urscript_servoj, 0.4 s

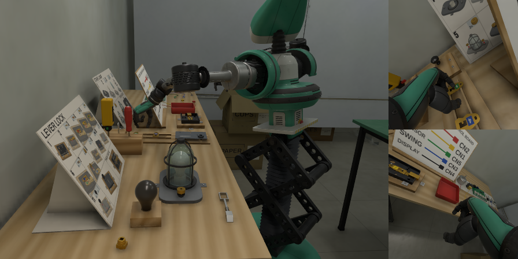R joints -34 116 35 108 102 -38 4, 538 -267 158, 1 0 -100, 87 49 1, 34, tips 15 13 125, 15 80 126, 6 44 74, -10 40 66, -21 39 59. L joints 104 76 -110 112 47 -68 94, 520 387 59, 6 -6 -100, -72 -69 0, 19, tips 15 -23 125, 15 -70 125, 6 -44 74, -10 -40 66, -21 -39 60. Torso joints 223. Base. Camera -545 1264 488, 61 -73 -31, -76 -65 4
servoj([-0.5869, 2.0204, 0.6147, 1.8795, 1.7860, -0.6582, 0.0722]) # right
rq_move(164) # right
set_thumb([0.015, 0.013, 0.125]) # right
set_index([0.015, 0.080, 0.126]) # right
set_middle([0.006, 0.044, 0.074]) # right
set_ring([-0.010, 0.040, 0.066]) # right
set_little([-0.021, 0.039, 0.059]) # right
servoj([1.8068, 1.3346, -1.9183, 1.9502, 0.8215, -1.1924, 1.6326]) # left
rq_move(204) # left
set_thumb([0.015, -0.023, 0.125]) # left
set_index([0.015, -0.070, 0.125]) # left
set_middle([0.006, -0.044, 0.074]) # left
set_ring([-0.010, -0.040, 0.066]) # left
set_little([-0.021, -0.039, 0.060]) # left
set_torso([0.223])
set_base([0.000, 0.000, 0.0000])

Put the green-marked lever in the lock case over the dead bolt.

servoj([-0.5833, 2.0189, 0.6150, 1.8809, 1.7858, -0.6613, 0.0725]) # right
set_index([0.016, 0.081, 0.126]) # right
set_ring([-0.010, 0.040, 0.065]) # right
servoj([1.8328, 1.3252, -1.9987, 1.8327, 0.8335, -1.0652, 1.5947]) # left
